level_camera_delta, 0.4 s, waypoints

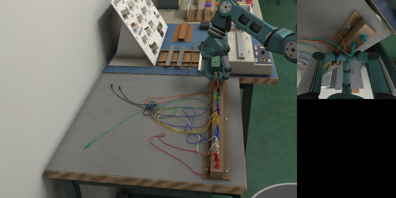R 216 638 1084, 17 91 -37, 98 -20 -4, 2, tips 0 -9 136, 9 5 137, -8 4 136. Base. Camera 677, -3 54 84, 100 6 0

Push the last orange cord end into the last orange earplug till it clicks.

R499512500500500500498t500504497i492495495m506497495 B500500500
